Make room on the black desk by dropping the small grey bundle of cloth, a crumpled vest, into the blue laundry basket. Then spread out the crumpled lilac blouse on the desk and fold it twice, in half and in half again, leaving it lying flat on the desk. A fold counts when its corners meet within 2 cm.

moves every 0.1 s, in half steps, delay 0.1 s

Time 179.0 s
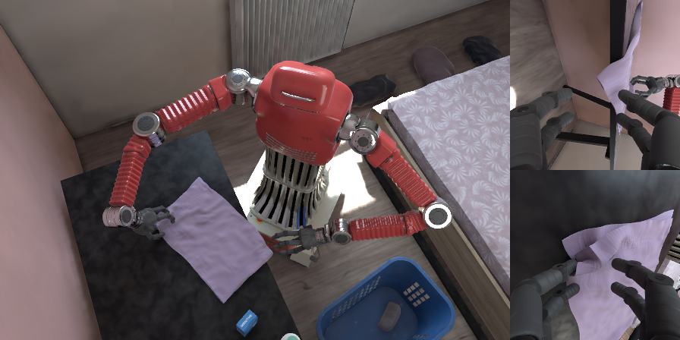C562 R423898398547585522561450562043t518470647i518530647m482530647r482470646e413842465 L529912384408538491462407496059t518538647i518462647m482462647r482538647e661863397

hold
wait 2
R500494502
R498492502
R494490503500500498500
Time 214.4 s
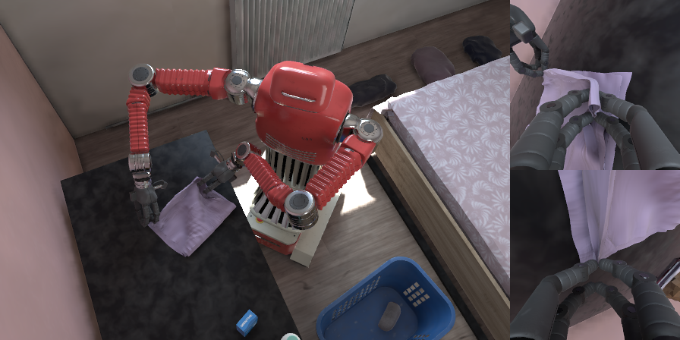C562 R408897401503581441563453438000t518497646i518512647m482505648r482495648e403839517 L458898437428564474531563571000t516504647i518493647m482492648r482507648e543834387

hold
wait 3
L499498504500496500500
R496498502 L497498506500492500500
R491502505 L493500511500486500500
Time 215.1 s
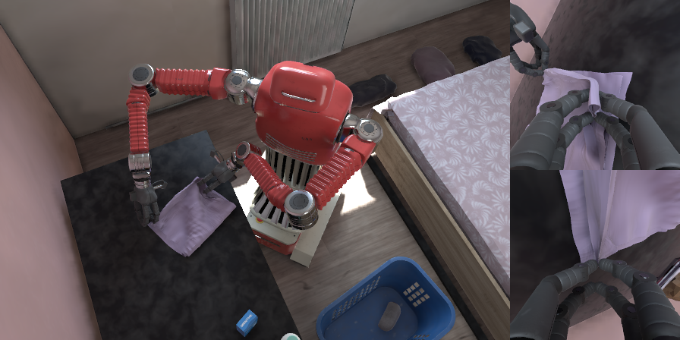C562 R408897401502581441563453438000t518497646i518512647m482505648r482495648e403839517 L457898437428564473529563572000t516504647i518493647m482492648r482507648e541835388

R489502506 L490500513500478502500
R487502508 L490500513500474502500
R487502508 L490500513500476500500
R493502505 L491498511500482500500
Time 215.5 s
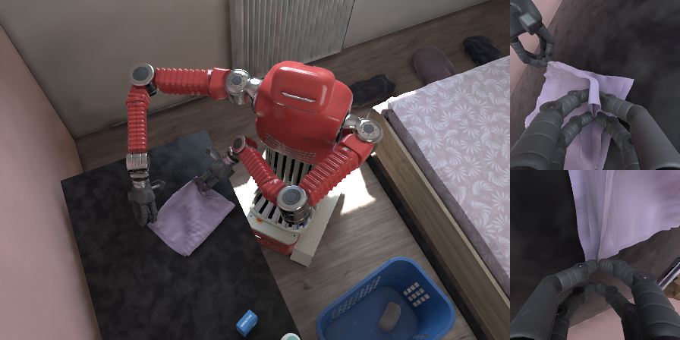C562 R406898402502581441563453438000t518497646i518512647m482505648r482495648e403839518 L456898439432564464518563576000t516504647i518493647m482492648r482507648e536838393

R496500502 L495498507500488500500
R498498502
hold
hold
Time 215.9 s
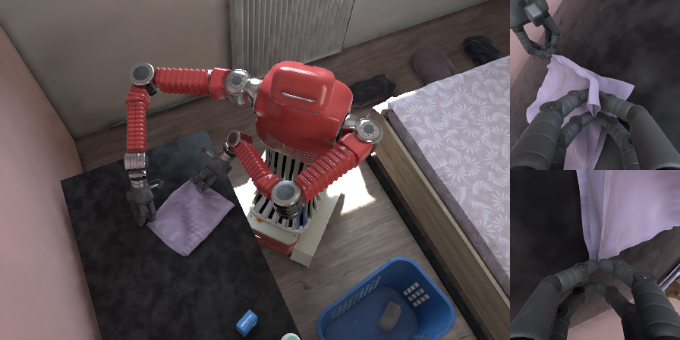C562 R404898403502581441563453438000t518497646i518512647m482505648r482495648e403839519 L454899441436564458511562577000t516504647i518493647m482492648r482507648e532839397

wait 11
Li500539474
Rt501505497i500487494m500486492r500513492 Lt502480487i500530481m500531480r500469479
Rt501492500i500499498m500503497r500497497 Lt502498495i500509493m500510492r500490492
Rt501482500i500509499m500516498r500485498 Lt502512499i500492499m500493498r500508498
Rt500481500i500513500m500517499r500483499 Lt502513500i500489500m500490499r500512499
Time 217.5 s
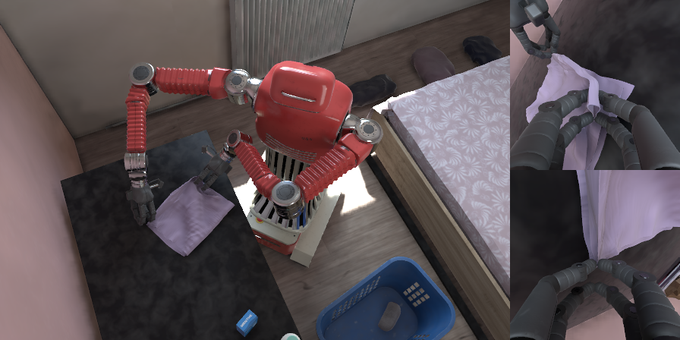C562 R404898403502581441563453438001t519493646i518510646m482507647r482493646e403839519 L454899440436564458511562577000t517507646i518492646m482491647r482507647e532839397

Rt500487501i500512501r500486501 Lt502513500i500487501m500488500r500513500
Ri500505501 Lt501506501i500493501m500493501r500508501
R500498502 Lt500501500i500498500r500503500
Li500501500
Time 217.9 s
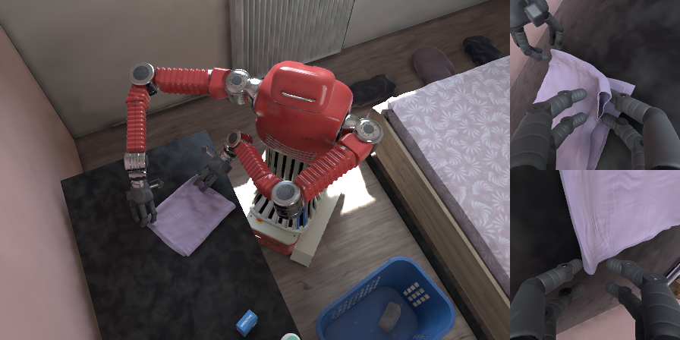C562 R404898403502581441563453438030t519476647i518523647m482522646r482478647e403839519 L454898440436564458511562577022t519519647i518481647m482481647r482517646e532839397

L500496502t500495498i500508498m500507498r500495499
Rt500501500 Lt500492497i500513496m500512496r500489497
R500496500 L500494502
R500494500 L500494502t500503502i500495502m500496502r500505502
L500492502i500490503r500509503
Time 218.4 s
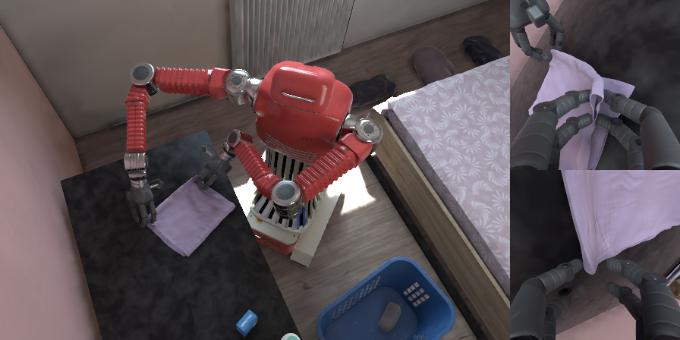C562 R404898403502581441563453438029t519477647i518523647m482522646r482478647e403839519 L454898441436564458511562577004t519512644i518492643m482491643r482508644e532839397

R500492502 L501492504t500505502
R497488506 L505490509502506500500
R493482509 L512490515504512499500
R490476513 L521490519506520501500m500499500
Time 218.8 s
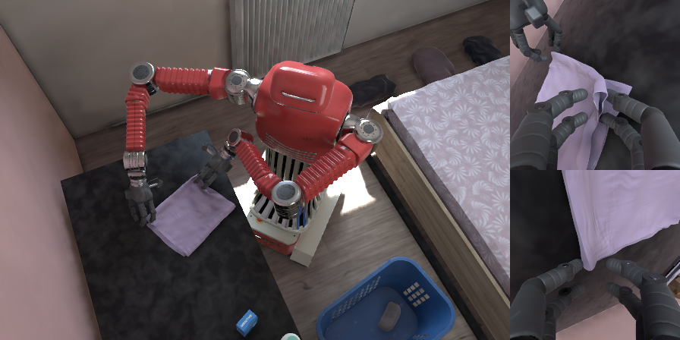C562 R403896404502581441563453438029t519477647i518523647m482522646r482478647e403839520 L455897443435565461515561578020t519518647i518482647m482483647r482518647e533838396

R484470518 L528492527506526501500
R482468518 L530492528508526501500
R484472516 L528492527508524501500
R489480511 L519492520506518499500
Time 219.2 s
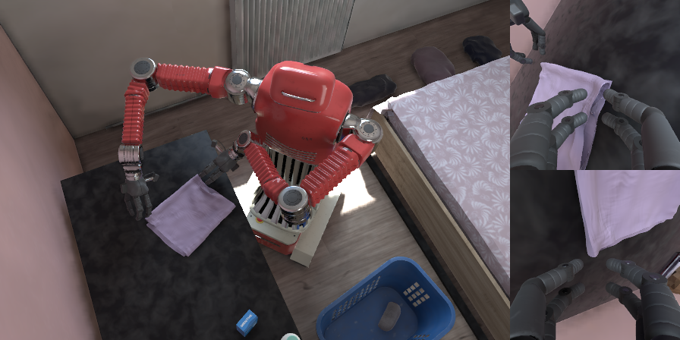C562 R400891407502581441563453438029t519477647i518523647m482522646r482478647e404837523 L461895448429566476527557577020t519518647i518482647m482482647r482518647e537837392

R493486507 L512494513504512499500
R497492504
L502498502500502500500
hold
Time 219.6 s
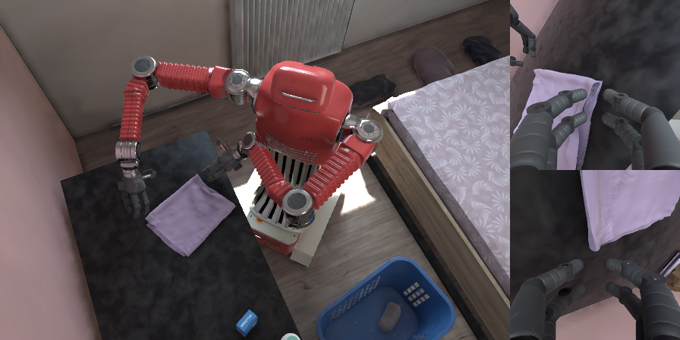C562 R399889408502581441563453438029t519477647i518523647m482522646r482478647e404837524 L463895450427567483533556576020t519518647i518482647m482482647r482518647e541836389

hold
R504498501506498499500
R510500503512496498500
R516502502522494497500
